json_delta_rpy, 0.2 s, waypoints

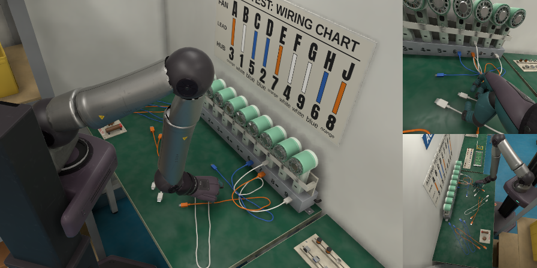R 257 -320 22, 40 14 -90, 33 -94 0, 14, tips 17 26 107, 17 67 108, 7 43 74, -10 40 66, -21 39 59. Base. Camera -459 -472 901, 73 17 -66, 24 -97 1

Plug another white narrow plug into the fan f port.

{"arm": {"position": {"x": 14.1, "y": -4.3, "z": -19.6}, "rotation": {"roll": 0.1, "pitch": 0.0, "yaw": 1.4}, "grip": 0.15, "thumb": {"thumb_x": 0.0, "thumb_y": -0.2, "thumb_z": 0.8}, "index": {"index_x": -0.2, "index_y": -0.1, "index_z": 0.0}, "middle": {"middle_x": 0.0, "middle_y": 0.8, "middle_z": -0.8}, "ring": {"ring_x": 0.0, "ring_y": 0.1, "ring_z": -0.1}, "little": {"little_x": 0.7, "little_y": 0.1, "little_z": -0.7}}, "base": {"forward": 0.1, "left": -0.1, "turn_left": 0.0}}
